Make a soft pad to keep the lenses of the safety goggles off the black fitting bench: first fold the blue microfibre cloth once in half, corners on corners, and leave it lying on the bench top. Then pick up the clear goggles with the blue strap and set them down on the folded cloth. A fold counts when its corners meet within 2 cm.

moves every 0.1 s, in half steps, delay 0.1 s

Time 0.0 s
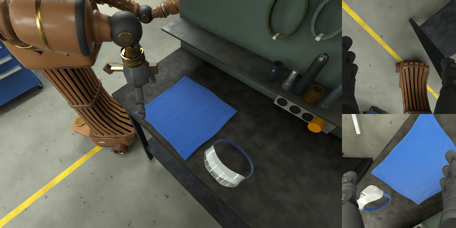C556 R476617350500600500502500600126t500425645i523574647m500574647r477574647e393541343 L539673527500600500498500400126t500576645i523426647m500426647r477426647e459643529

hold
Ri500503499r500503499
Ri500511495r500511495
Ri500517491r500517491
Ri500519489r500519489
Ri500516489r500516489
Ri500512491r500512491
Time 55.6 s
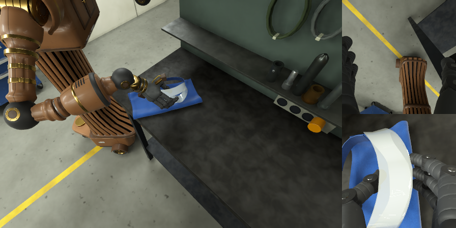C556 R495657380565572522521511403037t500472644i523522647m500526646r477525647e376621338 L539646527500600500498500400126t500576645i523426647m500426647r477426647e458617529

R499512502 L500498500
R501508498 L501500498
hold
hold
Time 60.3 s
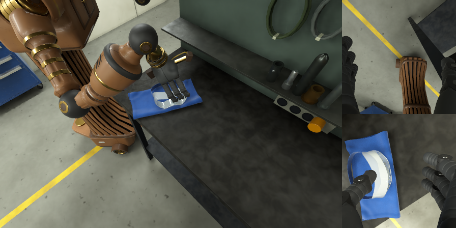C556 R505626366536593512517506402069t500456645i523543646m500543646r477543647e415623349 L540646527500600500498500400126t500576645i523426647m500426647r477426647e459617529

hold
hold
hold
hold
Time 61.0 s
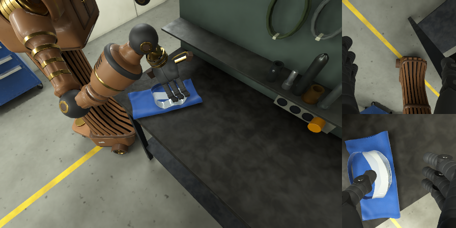C556 R505626367536593512517506402069t500456645i523543646m500543646r477543647e415623349 L539646527500600500498500400126t500576645i523426647m500426647r477426647e459617529

hold
L500500500
L500500500
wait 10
R499498502
R497498501
L500498500
R502500501 L502500501
done
